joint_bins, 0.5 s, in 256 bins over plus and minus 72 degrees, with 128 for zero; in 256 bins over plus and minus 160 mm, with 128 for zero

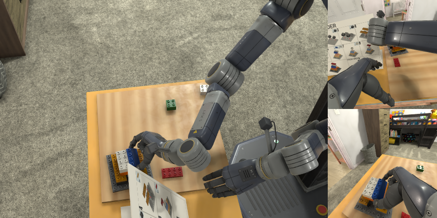R joints -21 58 -38 41 -20 -102 149, 643 -44 77, 62 -9 -78, -13 -99 2, 41, tips 15 8 125, 15 82 126, 6 45 63, -10 43 56, -22 42 51. L joints -56 24 68 125 7 -101 -4, 430 121 119, 0 -42 -91, -100 -1 0, 96, tips 15 12 123, 21 -106 124, 4 -106 125, -13 -107 122, -28 -104 102. Torso joints 490. Base. Camera 769 516 1103, -21 -55 -81, -93 37 0

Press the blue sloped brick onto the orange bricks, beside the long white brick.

128 132 130 130 130 124 122 51 129 143 126 130 114 126 128 127 135 128 125 135 128 127 133 128 128 128 128 128 128 128 255 128 128 128 128 128 128 128 128 128 128 128 128 128 128 128 128 128 128 128
